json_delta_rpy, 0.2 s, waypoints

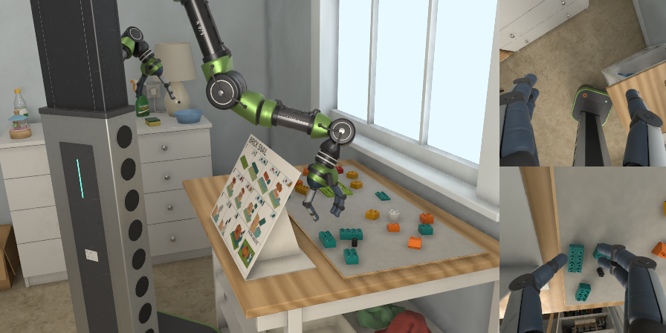R 124 -614 82, 8 -6 -100, 73 -67 10, 44, tips 0 -31 145, 12 30 147, -12 30 147. L 475 220 331, 19 10 -98, 19 -98 -6, 126, tips 0 75 145, 12 -74 147, -12 -74 147. Base. Camera -1102 -1009 634, 85 44 -30, 45 -89 -4

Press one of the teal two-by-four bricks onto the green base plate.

{"right": {"position": {"x": -32.6, "y": -10.2, "z": -8.9}, "rotation": {"roll": 0.3, "pitch": 0.5, "yaw": -12.5}, "thumb": {"thumb_x": 0.0, "thumb_y": -0.2, "thumb_z": 0.0}, "index": {"index_x": 0.0, "index_y": 0.2, "index_z": 0.0}, "middle": {"middle_x": 0.0, "middle_y": 0.6, "middle_z": 0.0}}, "left": {"position": {"x": 0.1, "y": 0.0, "z": 0.0}}}
